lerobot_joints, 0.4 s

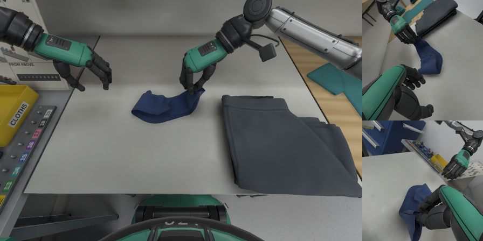R joints 82 43 -71 99 113 -70 -56, 462 -37 882, -5 13 -99, -24 96 14, 0, tips 15 40 125, 21 53 126, 4 52 125, -13 47 122, -28 48 109. L joints 90 77 -76 110 117 -70 -52, 454 247 904, -1 1 -100, -18 98 1, 50, tips 15 -15 124, 21 -79 125, 3 -79 125, -13 -80 121, -28 -82 110. Torso joints 182. Base. Head 0 48. Camera 163 0 1210, 50 0 -86, 0 -100 0
{"right_j1.pos": 82.3, "right_j2.pos": 43.1, "right_j3.pos": -71.1, "right_j4.pos": 98.8, "right_j5.pos": 113.4, "right_j6.pos": -70.4, "right_j7.pos": -55.5, "right_grip.pos": 0, "right_thumb_x.pos": 14.7, "right_thumb_y.pos": 40.5, "right_thumb_z.pos": 124.8, "right_index_x.pos": 21.4, "right_index_y.pos": 53.3, "right_index_z.pos": 126.3, "right_middle_x.pos": 4.0, "right_middle_y.pos": 52.3, "right_middle_z.pos": 125.5, "right_ring_x.pos": -12.6, "right_ring_y.pos": 46.9, "right_ring_z.pos": 121.8, "right_little_x.pos": -28.1, "right_little_y.pos": 48.5, "right_little_z.pos": 108.8, "left_j1.pos": 90.0, "left_j2.pos": 77.3, "left_j3.pos": -76.0, "left_j4.pos": 109.9, "left_j5.pos": 116.7, "left_j6.pos": -69.7, "left_j7.pos": -51.8, "left_grip.pos": 52, "left_thumb_x.pos": 15.0, "left_thumb_y.pos": -14.5, "left_thumb_z.pos": 124.2, "left_index_x.pos": 21.2, "left_index_y.pos": -79.1, "left_index_z.pos": 125.3, "left_middle_x.pos": 3.5, "left_middle_y.pos": -79.0, "left_middle_z.pos": 125.4, "left_ring_x.pos": -12.7, "left_ring_y.pos": -79.9, "left_ring_z.pos": 121.5, "left_little_x.pos": -27.9, "left_little_y.pos": -81.6, "left_little_z.pos": 109.6, "t1.pos": 182.2, "forward.pos": 0.0, "left.pos": 0.0, "turn_left.pos": 0.0, "pan.pos": -0.1, "tilt.pos": 48.0}

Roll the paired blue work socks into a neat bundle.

{"right_j1.pos": 84.3, "right_j2.pos": 42.7, "right_j3.pos": -72.4, "right_j4.pos": 100.2, "right_j5.pos": 113.0, "right_j6.pos": -68.3, "right_j7.pos": -52.5, "right_grip.pos": 1, "right_thumb_x.pos": 20.2, "right_thumb_y.pos": 80.2, "right_thumb_z.pos": 102.2, "right_index_x.pos": 18.9, "right_index_y.pos": 29.1, "right_index_z.pos": 114.3, "right_middle_x.pos": 4.7, "right_middle_y.pos": 40.5, "right_middle_z.pos": 120.0, "right_ring_x.pos": -12.6, "right_ring_y.pos": 46.9, "right_ring_z.pos": 121.8, "right_little_x.pos": -28.0, "right_little_y.pos": 48.4, "right_little_z.pos": 108.8, "left_j1.pos": 89.9, "left_j2.pos": 79.2, "left_j3.pos": -75.7, "left_j4.pos": 110.8, "left_j5.pos": 117.5, "left_j6.pos": -68.3, "left_j7.pos": -51.3, "left_grip.pos": 54, "left_thumb_x.pos": 15.0, "left_thumb_y.pos": -12.5, "left_thumb_z.pos": 124.2, "left_index_x.pos": 21.2, "left_index_y.pos": -81.1, "left_index_z.pos": 125.3, "left_middle_x.pos": 4.5, "left_middle_y.pos": -81.0, "left_middle_z.pos": 125.4, "left_ring_x.pos": -12.7, "left_ring_y.pos": -81.9, "left_ring_z.pos": 121.5, "left_little_x.pos": -27.9, "left_little_y.pos": -83.6, "left_little_z.pos": 109.6, "t1.pos": 181.0, "forward.pos": 0.1, "left.pos": 0.0, "turn_left.pos": 0.0, "pan.pos": 0.0, "tilt.pos": 48.0}
